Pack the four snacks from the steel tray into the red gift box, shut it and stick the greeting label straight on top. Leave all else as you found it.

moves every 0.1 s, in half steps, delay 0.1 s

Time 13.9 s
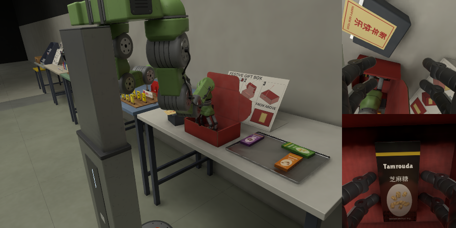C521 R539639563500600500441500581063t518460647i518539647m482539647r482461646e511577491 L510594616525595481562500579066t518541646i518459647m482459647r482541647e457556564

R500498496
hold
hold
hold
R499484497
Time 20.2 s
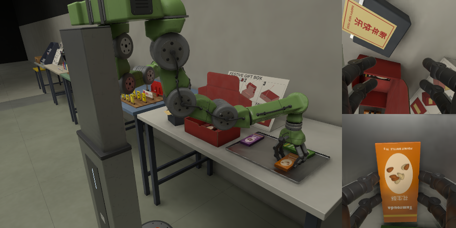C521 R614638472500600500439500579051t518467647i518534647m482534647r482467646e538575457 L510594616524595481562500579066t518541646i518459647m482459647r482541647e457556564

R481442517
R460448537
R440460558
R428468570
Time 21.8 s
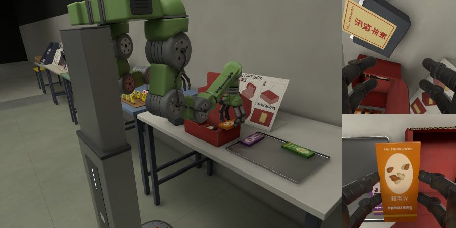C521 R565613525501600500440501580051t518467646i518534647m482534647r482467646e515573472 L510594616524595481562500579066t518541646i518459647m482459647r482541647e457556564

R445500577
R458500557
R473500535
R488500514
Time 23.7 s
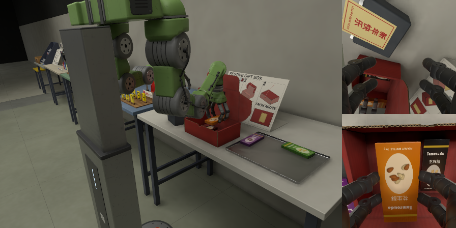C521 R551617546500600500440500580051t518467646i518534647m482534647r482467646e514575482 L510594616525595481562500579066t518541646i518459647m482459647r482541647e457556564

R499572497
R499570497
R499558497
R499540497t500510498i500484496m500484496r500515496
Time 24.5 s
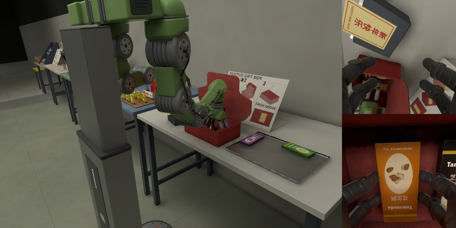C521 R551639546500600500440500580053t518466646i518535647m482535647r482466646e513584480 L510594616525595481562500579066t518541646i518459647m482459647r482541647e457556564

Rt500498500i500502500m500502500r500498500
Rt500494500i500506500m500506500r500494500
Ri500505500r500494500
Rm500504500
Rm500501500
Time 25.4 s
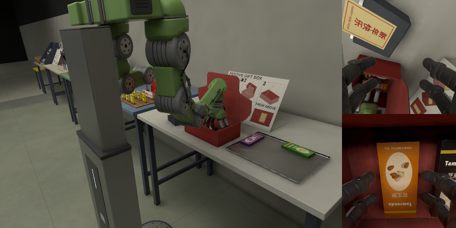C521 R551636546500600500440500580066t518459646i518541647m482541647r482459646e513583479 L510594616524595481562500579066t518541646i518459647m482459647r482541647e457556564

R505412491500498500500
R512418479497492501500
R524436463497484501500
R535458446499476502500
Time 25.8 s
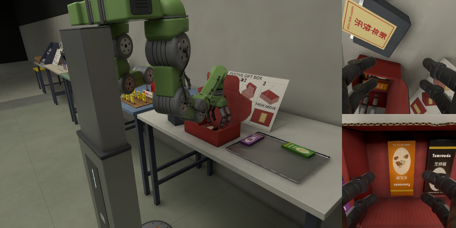C521 R552620545501600501439500579066t518459646i518541647m482541647r482459646e514577480 L510594616525595481562500579066t518541646i518459647m482459647r482541647e457556564

R546478427499468502500
R556492414498462499500
R559500412498458499500
R564502417498458499500
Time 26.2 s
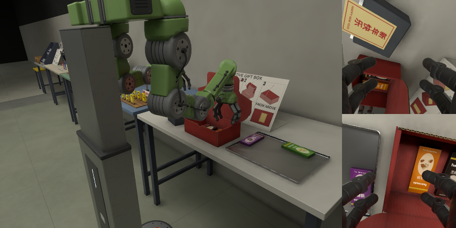C521 R562612530500600501422500562066t518459646i518541647m482541647r482459646e515573473 L510594616525595480562500579066t518541646i518459647m482459647r482541647e457556564

R570504425498460499500
R574506434498458499500
R582508445498458499500
R589508452498460499500
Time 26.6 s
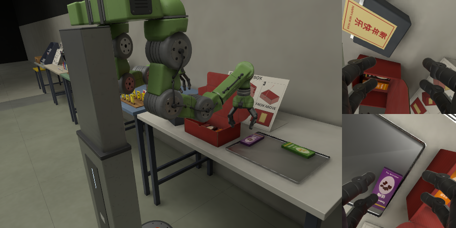C521 R577613514500600500406500534066t518459646i518541647m482541647r482459646e519571467 L510594616525595481562500579066t518541646i518459647m482459647r482541647e457556564

R594508459500460500500e561476507
R599510464501458498500e567474508
R599510467499458497500e569474507
R598510469499460497500e570470506
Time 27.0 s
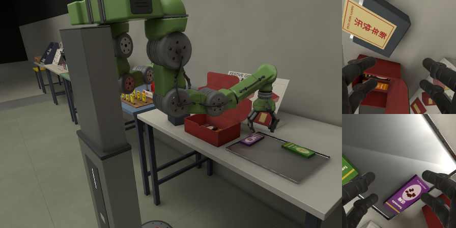C521 R595615506499600500400499508066t518459646i518541647m482541647r482459646e532566468 L510594616525595481562500579066t518541646i518459647m482459647r482541647e457556564

R598508469502460497500e575466506
R598508469502460497500
R596508469500460496500
R592508472500462496500
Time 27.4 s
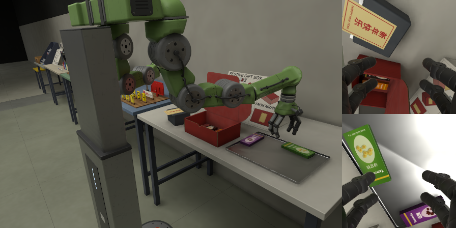C521 R620618498498600500404498472066t518459646i518541647m482541647r482459646e549558470 L510594616525595481562500579066t518541646i518459647m482459647r482541647e457557564

R569506480502472497500
R545500486502482497500
R520498493
R504498498499498497500
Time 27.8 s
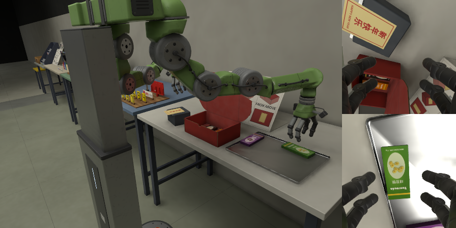C521 R636620493499600500412499452066t518459646i518541647m482541647r482459646e563549470 L510594615524595481562500579066t518541646i518459647m482459647r482541647e457556564

hold
R497498501501500498500
hold
Rt500501500i500499500m500499500r500501500
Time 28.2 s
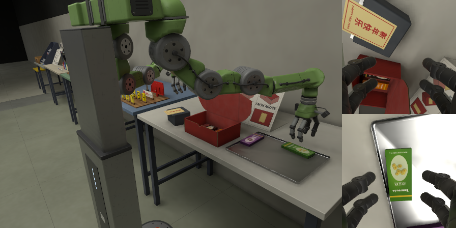C521 R637620493500600500413500451066t518459646i518541647m482541647r482459646e564548470 L510594615525595481562500579066t518541646i518459647m482459647r482541647e457556564

R496508500t500504500i500495500m500495500r500505500
R494522503500498500500t500501500i500499500m500499500r500501500
R491540508
R486556513500496500500i500501500m500501500
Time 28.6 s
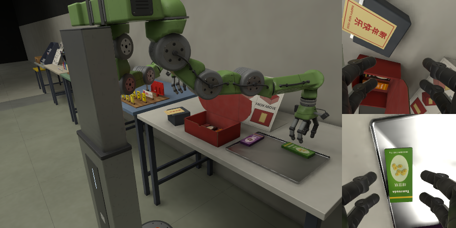C521 R637622493500600500413500451062t518461646i518539647m482539647r482461646e564549470 L510594615524595481562500579066t518541646i518459647m482459647r482541647e457556564

R488556509
R493544505
R493524501
R487510495
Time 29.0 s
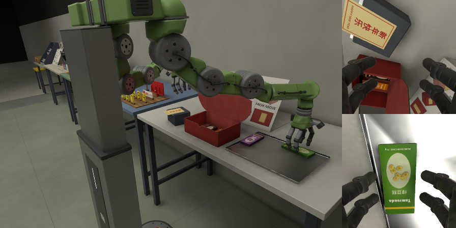C521 R635634496499600500414499449063t518460646i518539647m482539647r482461646e564552472 L510594616524595481562500579066t518541646i518459647m482459647r482541647e457556564

R484502491
R484502491
R488504493
R493510496i500498500m500498500r500502500
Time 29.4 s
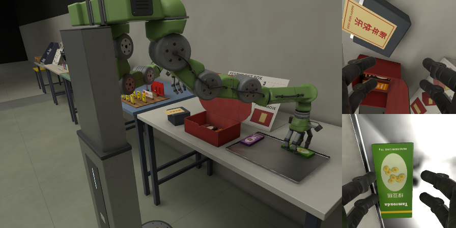C521 R633636495500600500414500449063t518460646i518539647m482539647r482460646e561556470 L510594615524595481562500579066t518541646i518459647m482459647r482541647e457556564

R497510498i500495500m500495500r500505500
R498506499
Ri500495500m500495500r500505500
Ri500495500m500495500r500500501
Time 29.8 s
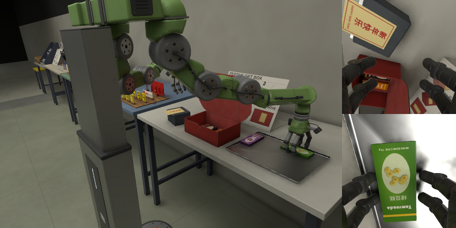C521 R632638494500600500414500449060t518460646i518536647m482536647r482463646e561557470 L510594616524595481562500579066t518541646i518459647m482459647r482541647e457556564

Ri500495500m500495500r500499500
Ri500495500m500500499
Ri500495500m500501500
Ri500499500
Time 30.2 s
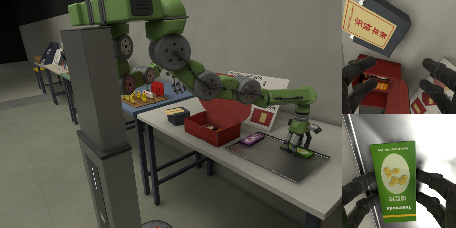C521 R632639494500600500414500449055t518460646i518531647m482533646r482462647e561557470 L510594615524595481562500579066t518541646i518459647m482459647r482541647e457556564

Rt500505500i500493498m500492499r500508499
Rt500511499i500485496m500483497r500516498
R496498500t500516497i500479493m500477494r500522495
R494496499i500479494m500480494
Rm500480495
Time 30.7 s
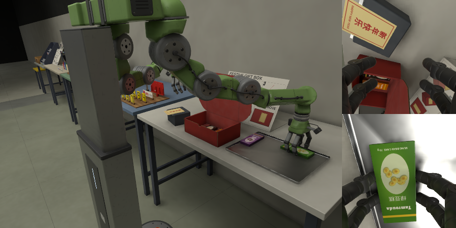C521 R632639494500600500414500449052t518462646i518529646m482531646r482464646e561557470 L510594616524595481562500579066t518541646i518459647m482459647r482541647e457556564

hold
hold
R497484501
R496468500
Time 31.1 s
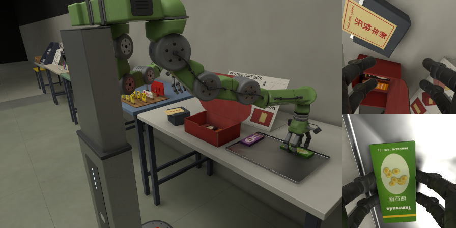C521 R632638494500600500414500449051t518462646i518529646m482531646r482464646e561557470 L510594616524595481562500579066t518541646i518459647m482459647r482541647e457556564

R489452503500506500500
R475444507500514500500
R453450517500532500500
R431464528500550500500
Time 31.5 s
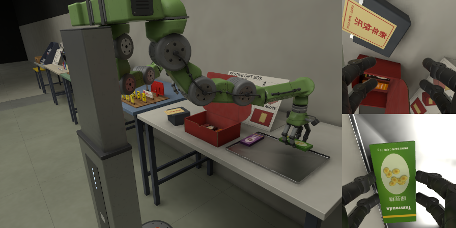C521 R629628496501600500410501456051t518462646i518529646m482531646r482464646e557558470 L510594615524595481562500579066t518541646i518459647m482459647r482541647e457556564

R418472534499558502500
R416476535499562502500
R416478535499564502500
R415478532501564503500
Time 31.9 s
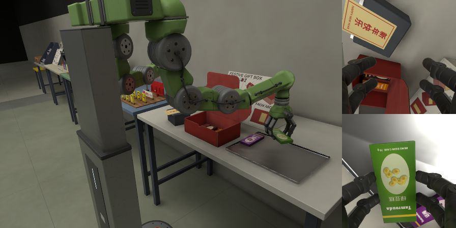C521 R612622503501600500400501499051t518462646i518529646m482531646r482464646e543565470 L510594616524595481562500579066t518541646i518459647m482459647r482541647e457556564

R412478528501564503500
R410478525501562503500
R412478521501562503500
R412480521498560503500
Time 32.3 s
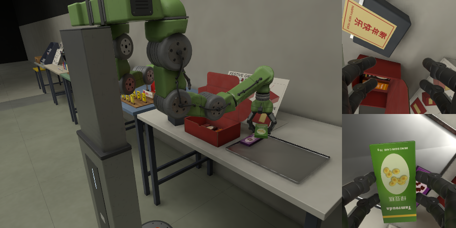C521 R593617509502600501411501545051t518462646i518529646m482531646r482464646e529571469 L510594616524595481562500579066t518541646i518459647m482459647r482541647e457556564

R413482527498554503500
R416486538501546503500
R421490549501534503500
R427492560499524502500e478494518
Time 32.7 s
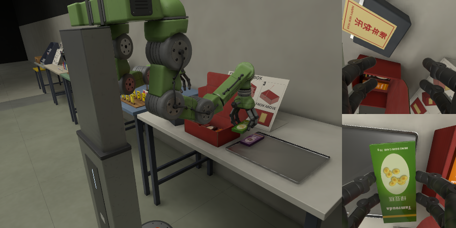C521 R574613516501600500434501575051t518462646i518529646m482531646r482464646e519574468 L510594616524595481562500579066t518541646i518459647m482459647r482541647e457556564

R431496573499514502500e487488527
R435500582e492490534
R437502586e493494540
R437500586502500501500
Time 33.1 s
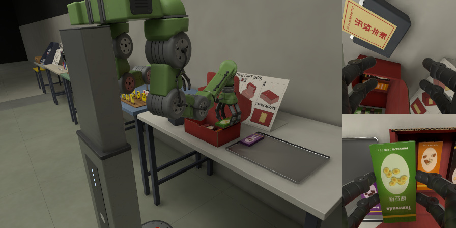C521 R559613533501600499440501580051t518462646i518529646m482531646r482464646e515572473 L510594616524595481562500579066t518541646i518459647m482459647r482541647e457556564

R437500586
R437500586
R439500583
R445498577
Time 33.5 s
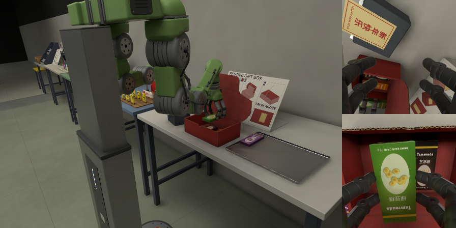C521 R546614553500600499441501580051t518462646i518529646m482531646r482464646e513571485 L510594616524595481562500579066t518541646i518459647m482459647r482541647e457556564

R458498557
R473498535
R488500514
hold
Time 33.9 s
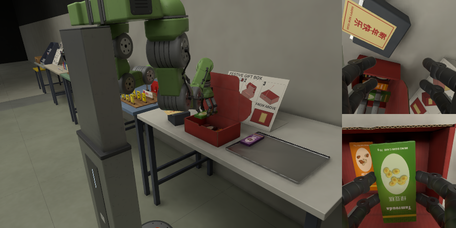C521 R538614564500600499441501580051t518462646i518529646m482531646r482464646e511569494 L510594616525595481562500579066t518541646i518459647m482459647r482541647e457556564

hold
hold
hold
hold
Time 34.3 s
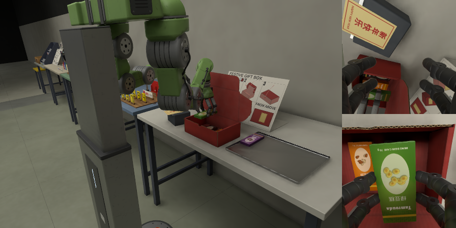C521 R538614564500600500441500580051t518462646i518529646m482531646r482464646e511570494 L510594616524595481562500579066t518541646i518459647m482459647r482541647e457556564

hold
R502498497
hold
Ri500481495
hold
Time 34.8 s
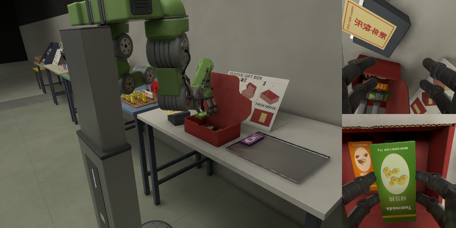C521 R538614564500600500441500580051t518462646i518529646m482531646r482464646e511570494 L510594616525595481562500579066t518541646i518459647m482459647r482541647e457556564

hold
R499506497
R499520497
R499538497
R500554496
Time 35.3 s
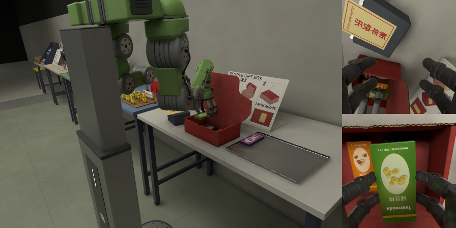C521 R538616564500600500441500580051t518463646i518529646m482531646r482464646e511571494 L510594616525595481562500579066t518541646i518459647m482459647r482541647e457556564

R500564496
R500564496
R500548496
R500534496t500510499i500485497m500485497r500516497
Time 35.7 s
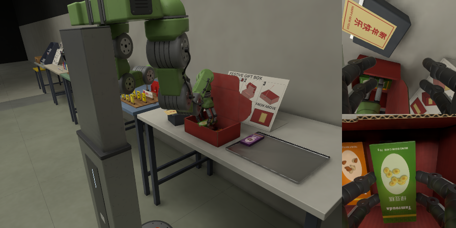C521 R538630564500600499441501580051t518463646i518529646m482531646r482464646e511576493 L510594616525595481562500579066t518541646i518459647m482459647r482541647e457556564

R499520497t500503499i500495499m500495499r500505499
R499510497t500499500i500501500m500501500r500499500
R499504497t500499500i500501500m500501500r500499500
Rt500498500i500502500m500502500r500498500
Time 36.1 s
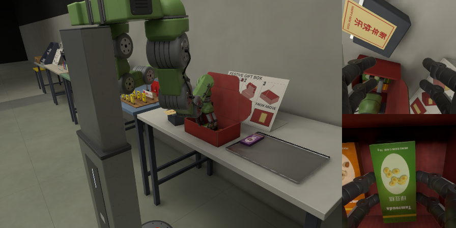C521 R538635564500600499441501580053t518461646i518530646m482532647r482463646e511578492 L510594616525595481562500579066t518541646i518459647m482459647r482541647e457556564

Rt500498500i500502500m500502500r500498500
Rt500496500i500504500m500504500r500496500
Rt500497500i500504500m500504500
R499498497t500499500i500508500m500506500r500498500
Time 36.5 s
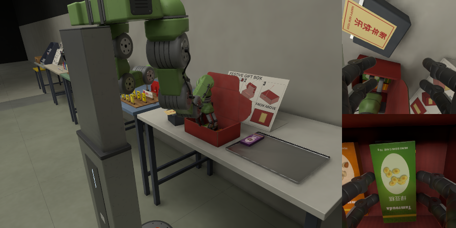C521 R538635564500600500441500580060t518458646i518533646m482535646r482460646e511578492 L510594616525595481562500579066t518541646i518459647m482459647r482541647e457556564

R499488497t500502500m500505500
R499474497
R499450497
R500426496
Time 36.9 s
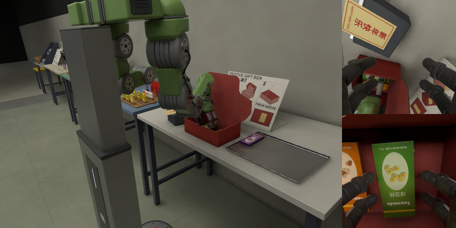C521 R538633564500600500440500580065t518459646i518540646m482540646r482459646e511578492 L510594616525595481562500579066t518541646i518459647m482459647r482541647e457556564

R506418490i500501500
R514426480t500499500i500502500m500502500r500499500
R525444464502500501500t500498500i500503500r500498500
R538464446503500502500m500502500
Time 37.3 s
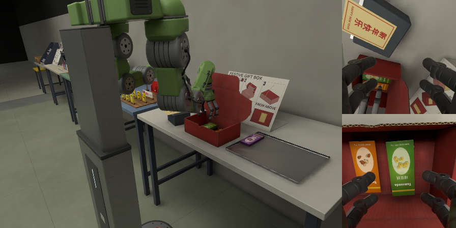C521 R540615561500600501440500580066t518459646i518541646m482541646r482459646e512573492 L510594616525595480562500579066t518541646i518459647m482459647r482541647e457556564

R551482430
R559494421502498501500
R560498419504498500500
R558500418504498500500
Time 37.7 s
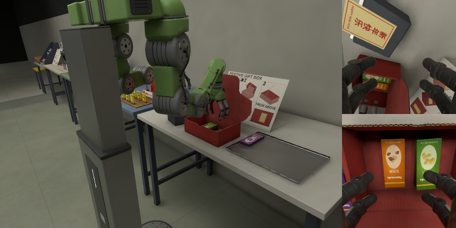C521 R552612546499600504440496580070t518457646i518543646m482542646r482457646e514573482 L510594616525595480562500579066t518541646i518459647m482459647r482541647e457556564

R559500416e510498455 Le502502501
R561500417502500501500
R561504422503500502500
R562512427504498500500
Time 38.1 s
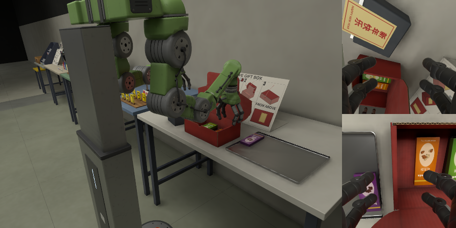C521 R565612529498600508439493579070t518457646i518543646m482542646r482457646e516574472 L510594616525595481562500579066t518541646i518459647m482459647r482541647e457556564

R565522438503498499500
R565534450503500499500
R555530464503500499500
R536522477
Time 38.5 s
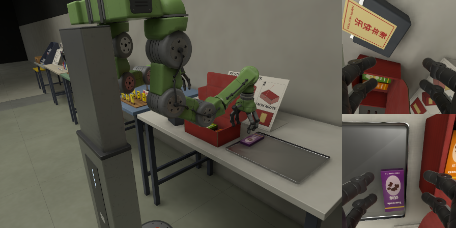C521 R579618517497599511439490578070t518457646i518543646m482542646r482457646e520576467 L510594616525595481562500579066t518541646i518459647m482459647r482541647e457556564

R516512488501500498500
hold
hold
hold
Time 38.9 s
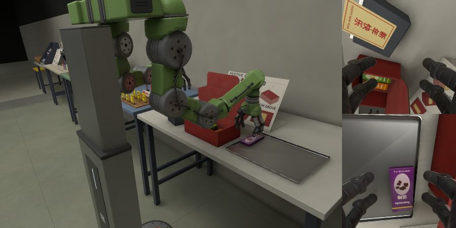C521 R583620515498599511438490578070t518457646i518543646m482542646r482457646e522577466 L510594616524595481562500579066t518541646i518459647m482459647r482541647e457556564

R502508501
R504520505502500501500
R506536510503500502500
R508550514504500500500
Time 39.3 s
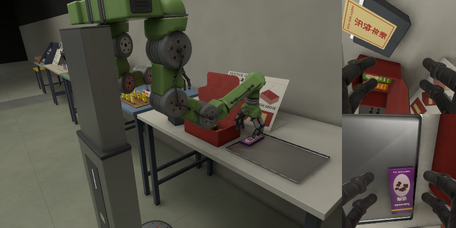C521 R583623516497599512438489578070t518457646i518543646m482542646r482457646e522578466 L510594616524595481562500579066t518541646i518459647m482459647r482541647e457556564

R508552514
R507546511
R506536506499500497500
R502526501497500498500
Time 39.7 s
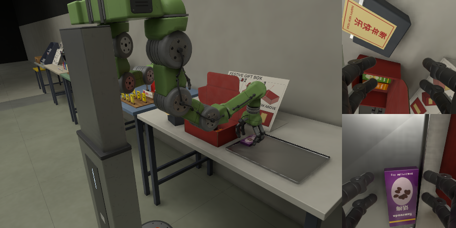C521 R585635519497599513438488578070t518457646i518543646m482542646r482457646e524581468 L510594616524595481562500579066t518541646i518459647m482459647r482541647e457556564

R506512494497496498500
R509504489498494499500
R511500488499492497500
R510500487498492496500
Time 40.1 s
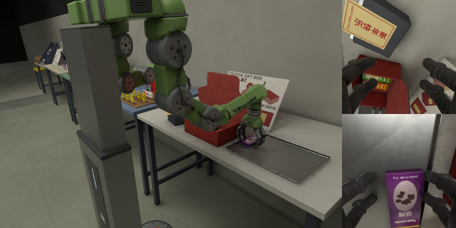C521 R587637518497599511436490576070t518457646i518544646m482543646r482457646e524581468 L510594616525595481562500579066t518541646i518459647m482459647r482541647e457556564

R506502490492494493500
R503504495489498491500t500503500r500503500
R499504497491500492500t500505500r500505500
R498502499494500494500t500505500
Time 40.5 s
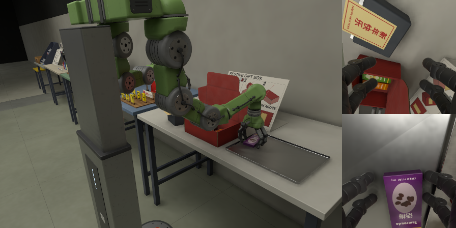C521 R588638516502600505433498574069t518458646i518544646m482544646r482458646e524581469 L510594616524595481562500579066t518541646i518459647m482459647r482541647e457556564

Rt500505500r500505500
Rt500505500r500505500
Rt500505500r500505500
Rt500505500r500505500
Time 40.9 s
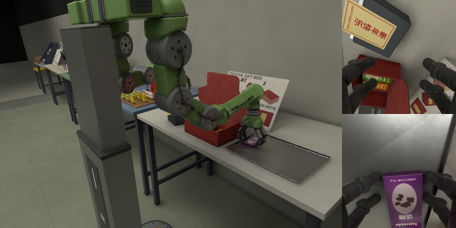C521 R589638516504600503433500574063t518465646i518544646m482543646r482464646e524581469 L510594616524595481562500579066t518541646i518459647m482459647r482541647e457556564

Rt500504500r500505500
Rt500504500r500505500
Rt500504500r500505500
Rt500504500r500505500
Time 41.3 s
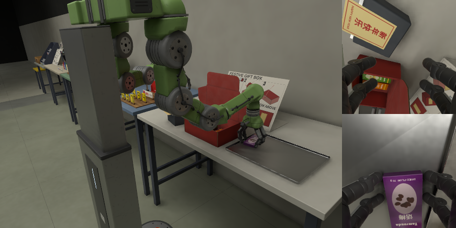C521 R588638516504600503433500574058t518469646i518544646m482543646r482469646e524581469 L510594616524595481562500579066t518541646i518459647m482459647r482541647e457556564

Rt500499500r500505500
Rt500499500r500504500
Rr500504500
Rt500504499i500494500m500494500r500504499
Rt500510498i500486499m500486499r500512497
Rt500514496i500479497m500478497r500519493
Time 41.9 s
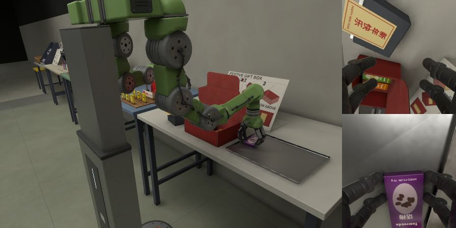C521 R589638516504600503433500574056t518471646i518543646m482544646r482474647e524581469 L510594616524595481562500579066t518541646i518459647m482459647r482541647e457556564

Rt500514497i500480497m500478497r500520494
hold
Rr500519494
Rt500512496
Ri500480497
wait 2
R496490495
